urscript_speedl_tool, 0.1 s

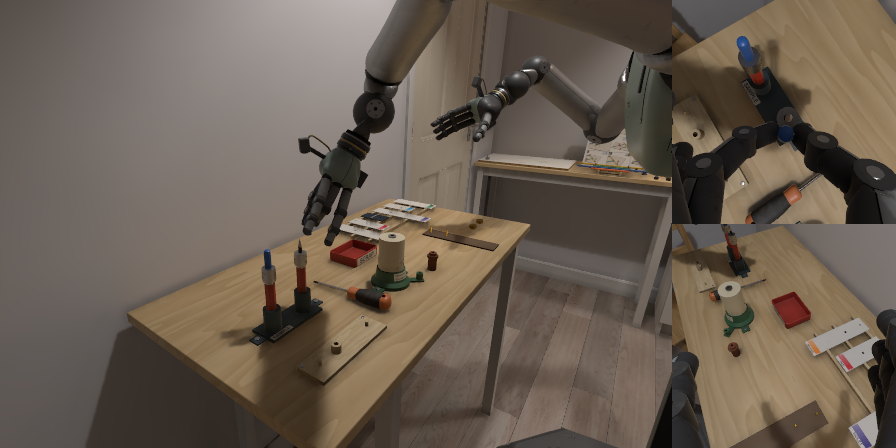R 330 122 1069, -77 51 -38, -46 -4 89, 126, tips 0 -75 145, 23 74 147, 0 74 147, -23 74 147. L -53 238 688, -52 83 -18, -28 3 96, 6, tips 0 14 145, 23 -82 143, 0 -10 146, -23 -79 145. Base. Camera 1238, 0 34 94, 100 1 0

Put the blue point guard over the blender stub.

speedl(in_tool([0.000, 0.000, 0.000, 0.00, 0.00, 0.00]), a=5) # right
rq_move(0) # right
set_thumb([0.000, 0.000, 0.000]) # right
set_index([0.000, 0.000, 0.000]) # right
set_middle([0.000, 0.000, 0.000]) # right
set_ring([0.000, 0.000, 0.000]) # right
speedl(in_tool([-0.003, 0.010, 0.006, 0.00, 0.00, 0.00]), a=5) # left
rq_move(255) # left
set_thumb([0.000, 0.000, 0.000]) # left
set_index([0.000, 0.000, 0.000]) # left
set_middle([0.000, 0.000, 0.000]) # left
set_ring([0.000, 0.000, 0.000]) # left
set_base([0.000, 0.000, 0.00])
